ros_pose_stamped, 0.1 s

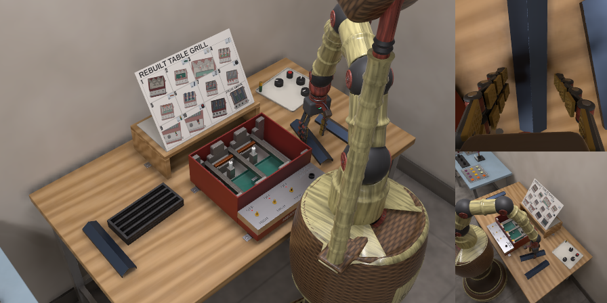R 422 -367 50, 0 1 -100, -42 -91 -1, 70. Base. Camera -389 1013 1503, 48 -53 -70, -74 -67 0
pose: {position: {x: 0.4220, y: -0.3674, z: 0.0495}, orientation: {x: -0.977, y: 0.215, z: 0.000, w: 0.004}}
gripper: {position: 0.0703}
base: {forward: 0.0000, left: 0.0000, turn_left: 0.000}

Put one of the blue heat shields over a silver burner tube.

pose: {position: {x: 0.4225, y: -0.3677, z: 0.0295}, orientation: {x: -0.977, y: 0.215, z: -0.001, w: 0.003}}
base: {forward: 0.0000, left: -0.0001, turn_left: 0.000}
